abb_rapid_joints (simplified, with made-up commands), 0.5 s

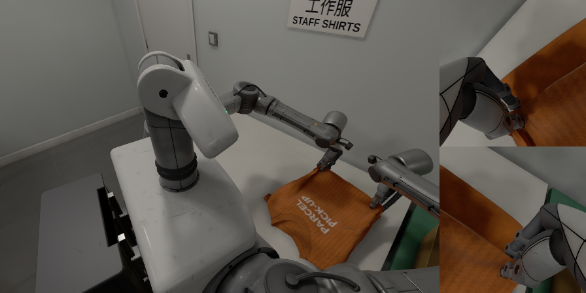R joints 81 45 -87 92 73 -66 67, 709 -139 130, -35 0 -94, 94 1 -35, 3, tips 16 36 135, 25 54 136, 9 56 136, -11 51 131. L joints 79 38 -83 88 71 -72 71, 708 79 129, -35 0 -94, -94 -1 35, 0, tips 17 -39 135, 26 -54 136, 2 -54 135, -11 -50 131. Torso joints 742. Base. Camera -11 -257 792, 39 67 -63, 86 -52 -2
T_ROB_R: MoveAbsJ [80.5,45.3,-86.9,91.6,73.4,-66.2,67.4], v10, fine, tool0;
T_ROB_R: g_MoveTo 3.0;
T_ROB_R: Set_thumb [16.0,35.7,135.1];
T_ROB_R: Set_index [25.3,54.3,135.8];
T_ROB_R: Set_middle [9.0,55.6,135.7];
T_ROB_R: Set_ring [-10.7,51.3,131.3];
T_ROB_L: MoveAbsJ [79.5,37.9,-82.7,88.3,70.8,-71.5,70.8], v10, fine, tool0;
T_ROB_L: g_MoveTo 0.0;
T_ROB_L: Set_thumb [16.6,-38.9,134.9];
T_ROB_L: Set_index [26.0,-54.2,135.8];
T_ROB_L: Set_middle [1.9,-54.0,135.3];
T_ROB_L: Set_ring [-11.4,-49.6,130.9];
Set_torso [742.1];
Set_base [0.0,0.0,0.0];

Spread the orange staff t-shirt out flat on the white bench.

T_ROB_R: MoveAbsJ [79.2,40.3,-86.8,80.9,74.5,-64.0,61.4], v100, fine, tool0;
T_ROB_R: g_MoveTo 0.0;
T_ROB_R: Set_thumb [22.0,80.6,112.7];
T_ROB_R: Set_index [18.4,29.9,123.0];
T_ROB_R: Set_middle [5.4,41.8,128.3];
T_ROB_R: Set_ring [-10.6,45.9,128.6];
T_ROB_L: MoveAbsJ [78.4,33.1,-82.8,77.3,71.5,-68.9,64.5], v100, fine, tool0;
T_ROB_L: Set_thumb [22.6,-81.9,111.9];
T_ROB_L: Set_index [18.3,-30.1,123.7];
T_ROB_L: Set_middle [5.5,-41.7,128.6];
T_ROB_L: Set_ring [-11.3,-52.2,131.7];
Set_base [-0.2,0.0,0.0];
